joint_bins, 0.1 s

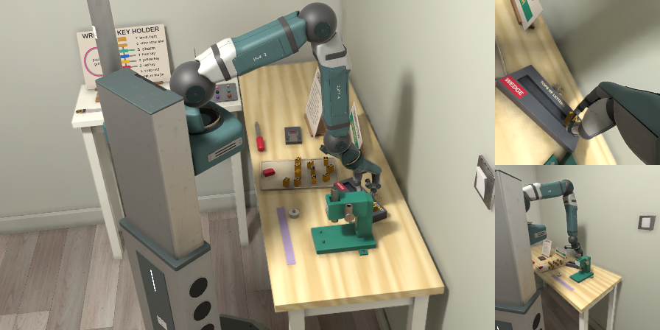R joints 31 64 113 -30 -16, 469 -236 64, -13 -12 -98, 95 -30 -9, 8, tips 15 31 125, 15 64 125, 6 44 68. Torso joints 817. Base. Camera -763 -1200 1275, 52 64 -57, 74 -67 -7

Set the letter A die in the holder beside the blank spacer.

128 129 128 128 128 0 128 128 128 128 128 128 128 128 128 128 128 128 128
